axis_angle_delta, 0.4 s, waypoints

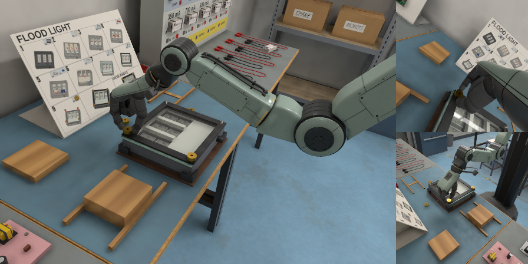R 731 192 81, 0 0 -100, 98 18 0, 10, tips 15 37 148, 21 78 150, 8 54 83, -13 50 75. Base. Camera 214 692 576, 42 -71 -57, -80 -58 13

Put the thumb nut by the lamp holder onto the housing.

position: -0.1 0.2 0.1; rotation: -0.14 -0.06 -0.99 0.2; gripper: 1.6; thumb: 0.5 -0.4 0.1; index: 0.0 0.4 0.0; middle: 0.0 0.0 -0.1; ring: 0.0 0.0 0.0
base: 0.0 0.0 0.0
